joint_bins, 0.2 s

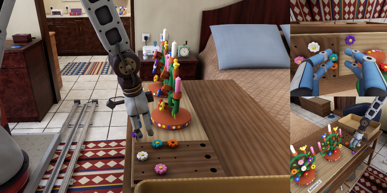R joints -28 21 137 13 7 -75, 670 212 93, 22 15 -96, -4 99 14, 30, tips 18 -23 147, 18 23 147, -18 23 147, -18 -23 147. Torso joints 386. Base. Camera 652 -433 512, 3 90 -42, 100 -4 -1

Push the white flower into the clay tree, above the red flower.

137 130 122 109 151 139 62 128 128 128 128 128 128 128 128 128 128 128 128 128 128 128 128
